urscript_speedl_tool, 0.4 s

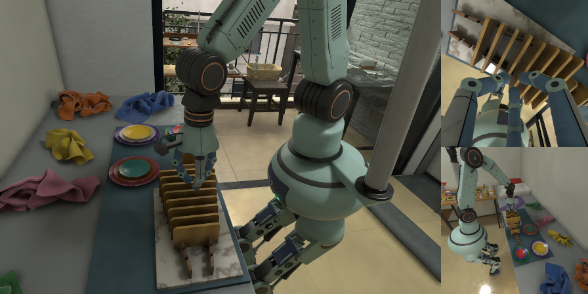R -21 399 485, 0 100 -3, -22 3 97, 17, tips 0 -17 147, 14 8 147, -15 8 146. Base. Camera 548, 5 53 85, 100 -9 0

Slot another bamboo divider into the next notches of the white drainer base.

speedl(in_tool([-0.013, 0.233, 0.000, -0.03, 0.02, 0.02]), a=5)
rq_move(224)
set_thumb([0.000, 0.000, 0.000])
set_index([0.000, 0.000, 0.000])
set_middle([0.000, 0.000, 0.000])
set_base([0.000, 0.000, 0.000])
